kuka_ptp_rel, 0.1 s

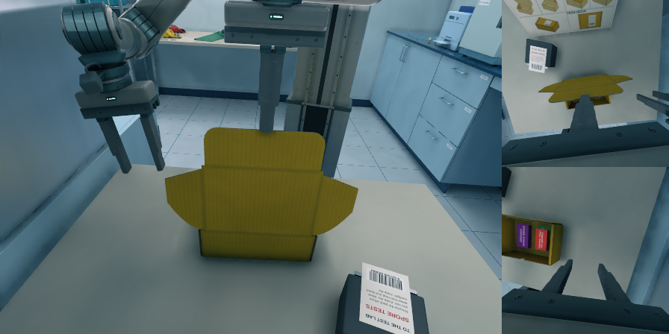R joints 28 38 -31 99 54 -101 16, 551 -306 163, -3 13 -99, 28 -95 -14, 63. L joints 72 10 -81 96 72 -97 99, 553 -47 305, 1 0 -100, 28 -96 1, 0. Torso joints 945. Base. Camera 954 46 488, -80 -23 -55, -30 95 4

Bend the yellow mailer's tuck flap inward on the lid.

R: PTP_REL {A1 0.06, A2 -0.04, A3 -0.02, A4 -0.14, A5 0.00, A6 0.01, A7 -0.06}
L: PTP_REL {A1 -0.71, A2 -0.16, A3 -0.42, A4 0.93, A5 -0.63, A6 0.06, A7 1.08}
L: GRIP(0.4)
